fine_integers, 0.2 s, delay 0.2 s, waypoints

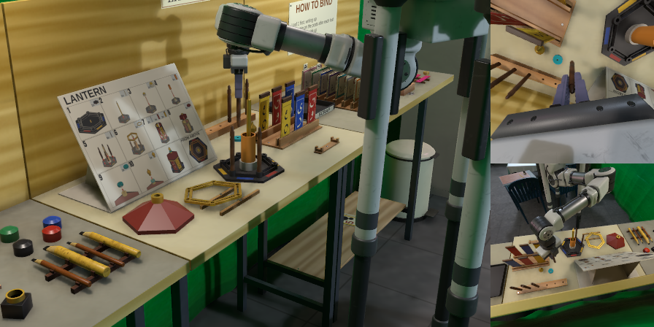R 736 105 168, 1 1 -100, -86 51 0, 11. Base. Camera -784 1062 677, 78 -50 -38, -54 -84 0
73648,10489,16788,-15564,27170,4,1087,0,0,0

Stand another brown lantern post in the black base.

63259,11666,17281,-15629,27238,-2,0,-1,-2,0
